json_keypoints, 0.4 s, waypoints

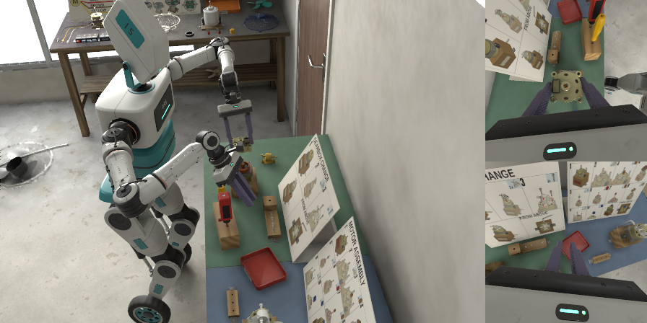R 526 -313 279, 51 -8 -85, -15 -99 0, 20. L 420 69 218, 23 -45 -86, -89 -45 -1, 72. Base. Camera 777 -1525 1456, -17 76 -63, 98 18 -4
{"right": {"points": [463.9, -303.6, 381.0, 528.7, -293.6, 278.6, 522.6, -333.2, 278.6]}, "left": {"points": [392.0, 123.2, 321.3, 378.5, 48.7, 217.4, 460.9, 90.0, 218.0]}, "base": [0.0, 0.0, 0.000]}

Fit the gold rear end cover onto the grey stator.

{"right": {"points": [462.7, -305.3, 380.9, 527.7, -294.8, 278.6, 521.8, -334.4, 278.6]}, "left": {"points": [390.7, 120.7, 306.9, 376.5, 49.2, 203.1, 452.1, 81.6, 203.0]}, "base": [0.0, 0.1, 0.000]}
